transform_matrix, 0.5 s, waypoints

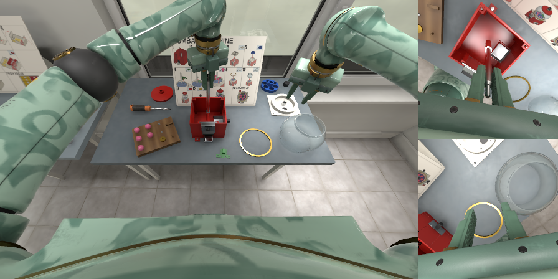R 520 -304 220, 18 -10 -98, -50 -87 0, 40. L 570 2 233, 0 1 -100, 40 -92 -1, 12. Base. Head 0 60. Camera 157 -1 559, 50 0 -86, -1 -100 0
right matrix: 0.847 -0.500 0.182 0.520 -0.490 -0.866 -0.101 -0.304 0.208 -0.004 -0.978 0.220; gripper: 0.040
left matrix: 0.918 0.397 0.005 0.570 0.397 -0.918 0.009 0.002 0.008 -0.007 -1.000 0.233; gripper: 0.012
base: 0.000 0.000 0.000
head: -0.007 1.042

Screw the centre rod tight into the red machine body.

right matrix: 0.846 -0.500 0.183 0.519 -0.490 -0.866 -0.101 -0.304 0.209 -0.004 -0.978 0.221
left matrix: 0.793 -0.609 0.002 0.568 -0.609 -0.793 0.005 -0.002 -0.002 -0.005 -1.000 0.235; gripper: 0.000
